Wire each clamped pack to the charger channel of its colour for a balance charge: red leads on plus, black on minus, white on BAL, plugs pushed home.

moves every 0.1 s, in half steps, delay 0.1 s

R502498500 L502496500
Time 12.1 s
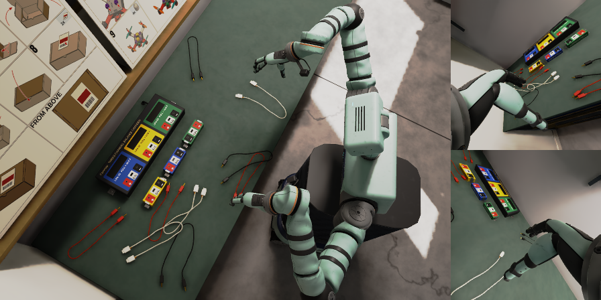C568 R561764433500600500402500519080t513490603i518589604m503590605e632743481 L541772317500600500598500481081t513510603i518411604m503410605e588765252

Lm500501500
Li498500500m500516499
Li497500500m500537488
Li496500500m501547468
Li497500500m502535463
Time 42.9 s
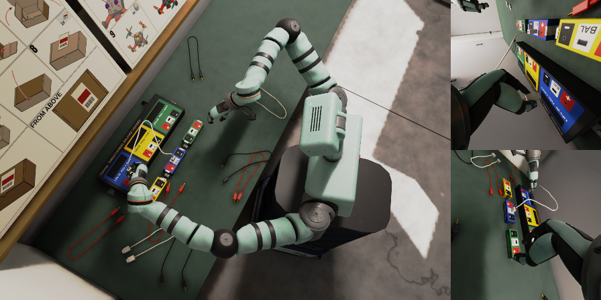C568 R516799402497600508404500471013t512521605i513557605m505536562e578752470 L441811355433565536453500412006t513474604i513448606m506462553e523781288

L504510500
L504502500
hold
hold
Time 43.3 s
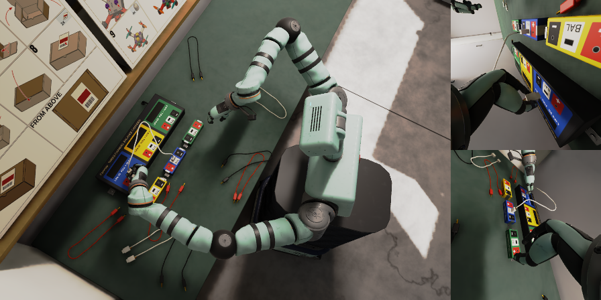C568 R517799402497600508404500471013t512521605i513557605m505536562e578752470 L440814355433564536453500412006t513474604i513448605m506462553e523782288

hold
hold
hold
L504498502500488500500
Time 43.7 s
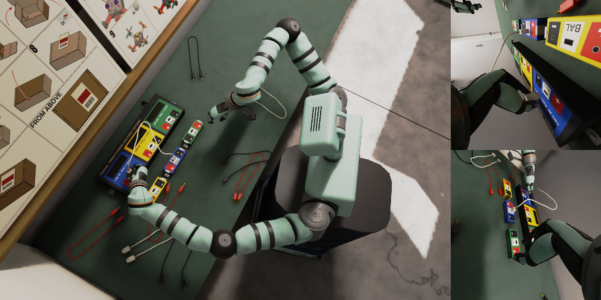C568 R516799402497600508404500471013t512521605i513557605m505536562e578752470 L440814355433564536453500412006t513474604i513448605m506462553e523782288

L504500502500476502500e506484484
L506500502500472502500
L506502502500472500500
L504500502500484500500
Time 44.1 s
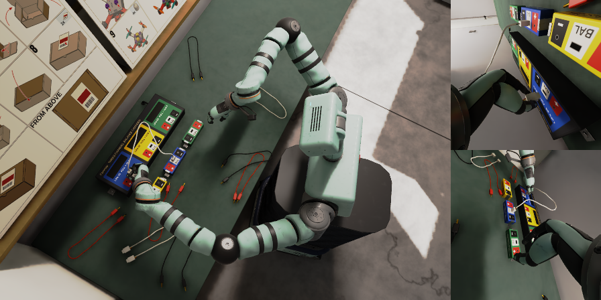C568 R517799402497600508404500471013t512521605i513557605m505536562e578752470 L440815355426564522472500404006t513474604i513448605m506462553e525777283

L504498502t500491497
Lt500492498
hold
hold
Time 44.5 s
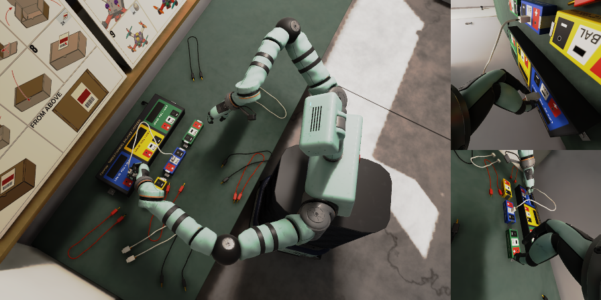C568 R516800402497600508404500471013t512521605i513557605m505536562e578752470 L440815355426564521473500404006t513474604i513448605m506462553e525777283

L504500498508500498500i501508498
L502504498514500496500t500493498m500500501
L502506498510500498500i501507498
L502508500t500494499m500501502
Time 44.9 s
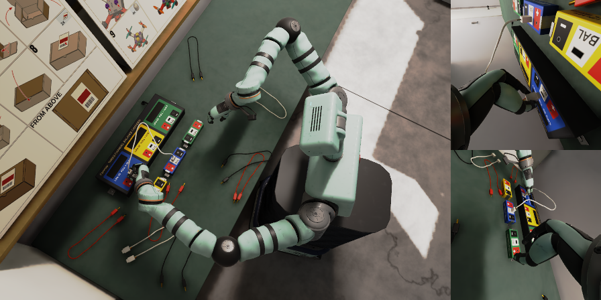C568 R516799402497600508404500471013t512521605i513557605m505536562e578752470 L440817355427564525473507404006t513474604i513448606m506462553e525780282

L504506500502498500500t500495499i501507498
L504504500504496500500
L504504500506496498500i501506498m500500501
L502504500506494498500
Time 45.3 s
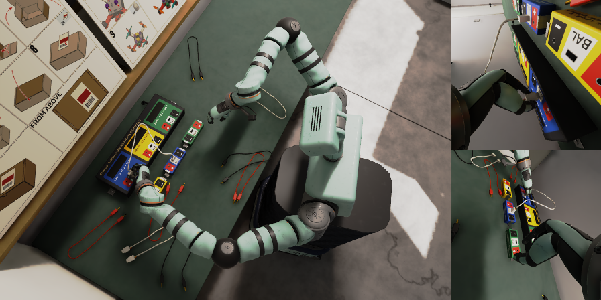C568 R517799402497600508404500471013t512521605i513557605m505536562e578752470 L441818355427563525475510404006t512474604i513448606m506463555e525782281

L502504500504496498500t501493498i501508498
Lt502492498i501509498
Lt503491498i502510497m500500499
Lt503491498i502511497
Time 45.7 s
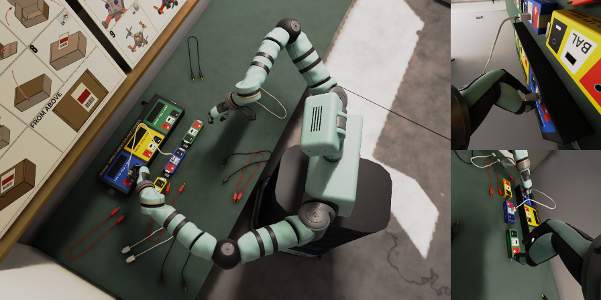C568 R517799402497600508404500471013t512521605i513557605m505536562e578752470 L440819355427563525477512403006t512474604i513448606m506463555e525782281

Lt503490497i502512496m500499498
Lt503489497
L502502502502498500500
L504504502504496498500
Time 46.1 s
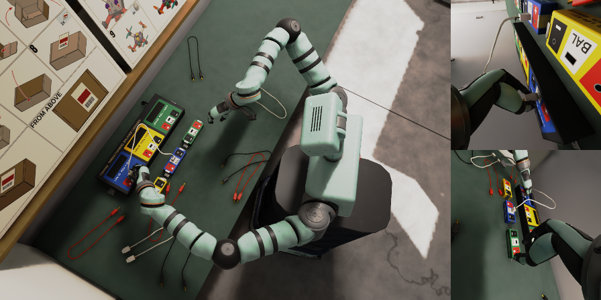C568 R517799402497600508404500471013t512521605i513557605m505536562e578752470 L440819355427563525478513403006t512474604i513448605m506462553e525783280

L504506500504496498500
L502510500504496498500t504489497
L502512500506496496500
L502510500506494498500
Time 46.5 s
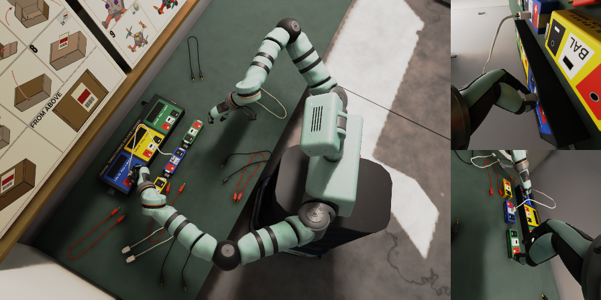C568 R517799402497600508404500471013t512521605i513557605m505536562e578752470 L441820355427563525481516403006t511474604i513448605m506462553e526783280

L502512500504494498500
L500514498504496496500
L500516498506496496500t507490497
L500518498506496498500
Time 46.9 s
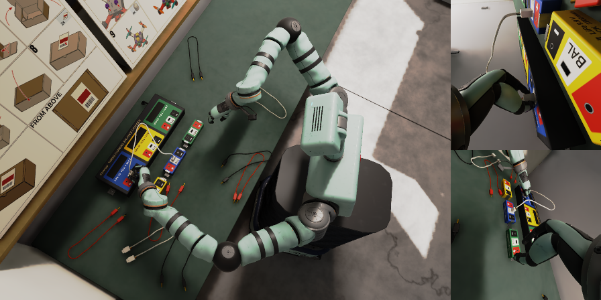C568 R517799402497600508404500471013t512521605i513557605m505536562e578752470 L441821354427563525485522404005t509472604i513447606m506462553e526786279

L498514498502496498500
Lt510491498
hold
hold
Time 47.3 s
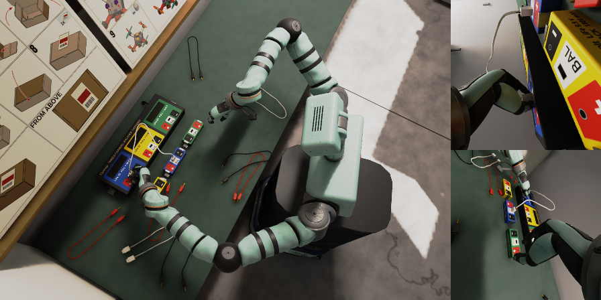C568 R517799402497600508404500471013t512521605i513557605m505536562e577752470 L441821354426563525487523404005t508471603i513446606m506462553e526786278

hold
L500506500t506495499i501508498
L502500500500500500500t501499500i500501500
L502500500t500501500i500499500
L504500500t500501500i500499500
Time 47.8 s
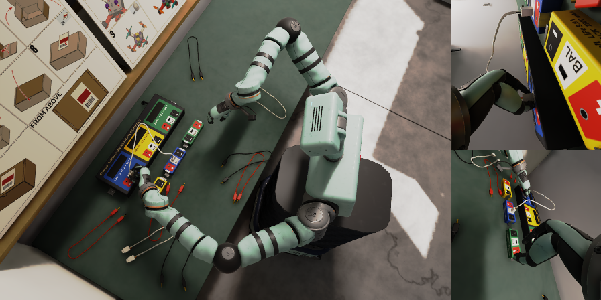C568 R516800402498600508404500471013t512521605i513557605m505536562e577752470 L441821354426563525487523404006t507472603i512445606m506462553e526786278

L510490498t501502500i500498500
L518482494t501502500
L524474493
L528466493t501501500m500501502
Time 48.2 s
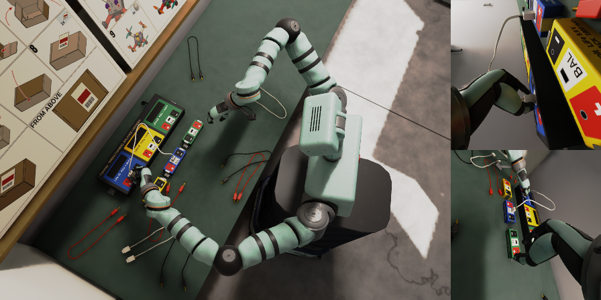C568 R516799402497600508404500471013t512521605i513557605m505536562e578752470 L444819353426563525487523404009t508474603i512443606m506462553e528782275

L530458491t503502501i500501500m500501505
L530454491t503502501i500501499m500502506
L520470494t503502501m500502504
Lm500501503
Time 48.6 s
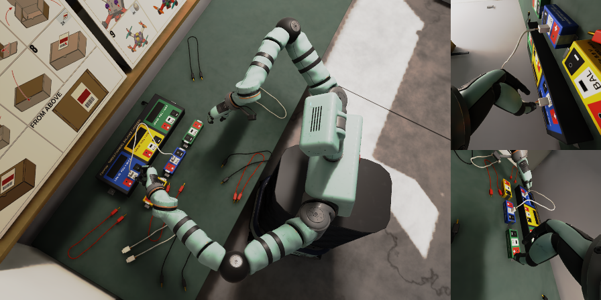C568 R517799402497600508404500471013t512521605i513557605m505536562e578752470 L449811351426563525487523404010t511476604i513444605m506464558e531776271

hold
L502498502t501500500m500500502
L506496502
L516488500496508498500i500501500
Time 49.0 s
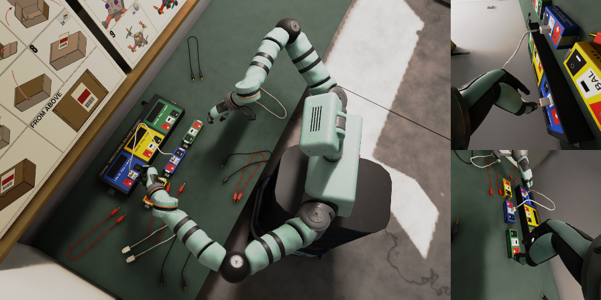C568 R516799402497600508404500471013t512521605i513557605m505536562e578752470 L449811352427563525487523404010t512477604i513444605m506465561e531775270

L526482499490516494500m499499501
L536478497486520492500
L542474497484524490500
L544472497482528488500m500499501
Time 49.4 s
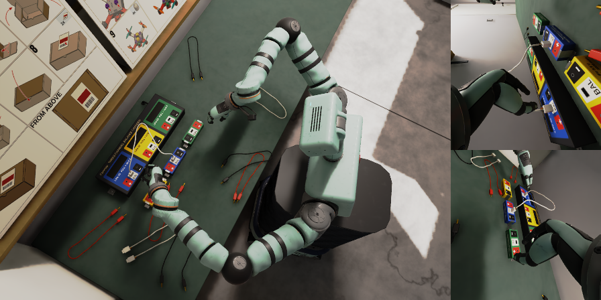C568 R517799402497600508404500471013t512521605i513557605m505536562e578752470 L456807351434570529474515405010t512477604i513444605m505464561e533771270

L544470497482530488500
L546470497482530488500
L546472497482528488500
L546472499482528488500
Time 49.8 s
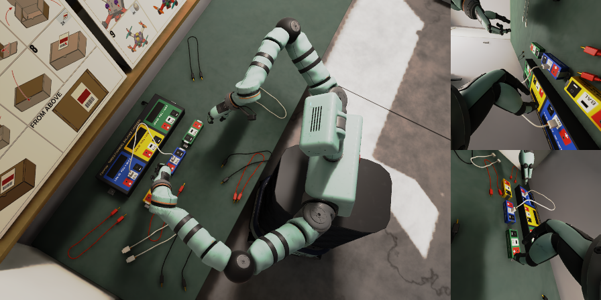C568 R516799402497600508404500471013t512521605i513557605m505536562e578752470 L466802350448579532454506411010t512477604i513444605m505463562e534766271

L546470499482528488500
L546470497482530488500
L546472497482530488500
L546472499482528488500
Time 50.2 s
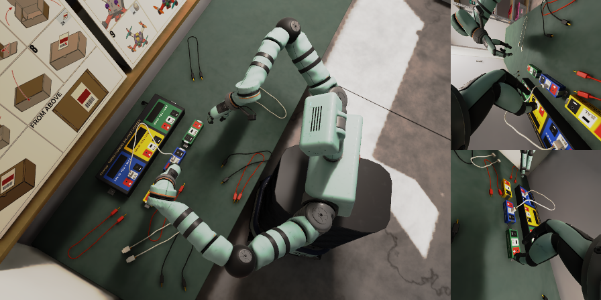C568 R517799402497600508404500471013t512521605i513557605m505536562e578752470 L477796349463587531436500423010t512477604i513445605m505463562e533761275

L546472499482528488500
L546472499482528488500
L546472499482528488500
L546472501482530488500
